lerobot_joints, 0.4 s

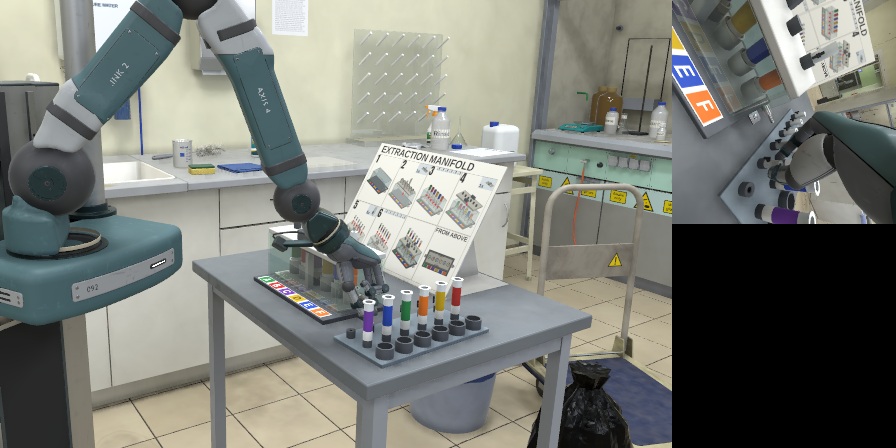R joints -42 30 129 -22 -34, 428 324 50, 35 -14 -93, 37 93 0, 3, tips 15 32 125, 16 57 127, 7 43 74. Torso joints 670. Base. Camera 827 -632 464, -43 87 -25, 89 45 3
{"j1.pos": -42.1, "j2.pos": 30.1, "j3.pos": 129.5, "j4.pos": -21.7, "j5.pos": -33.7, "grip.pos": 3, "thumb_x.pos": 15.1, "thumb_y.pos": 32.2, "thumb_z.pos": 124.7, "index_x.pos": 16.3, "index_y.pos": 56.6, "index_z.pos": 126.5, "middle_x.pos": 6.6, "middle_y.pos": 43.4, "middle_z.pos": 74.3, "t1.pos": 669.8, "forward.pos": 0.0, "left.pos": 0.0, "turn_left.pos": 0.0}

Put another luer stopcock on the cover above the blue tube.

{"j1.pos": -42.6, "j2.pos": 21.5, "j3.pos": 130.0, "j4.pos": -13.5, "j5.pos": -33.7, "grip.pos": 0, "thumb_x.pos": 16.2, "thumb_y.pos": 43.1, "thumb_z.pos": 121.7, "index_x.pos": 18.0, "index_y.pos": 45.3, "index_z.pos": 122.2, "middle_x.pos": 6.6, "middle_y.pos": 43.5, "middle_z.pos": 70.3, "t1.pos": 669.8, "forward.pos": -0.1, "left.pos": 0.0, "turn_left.pos": 0.0}
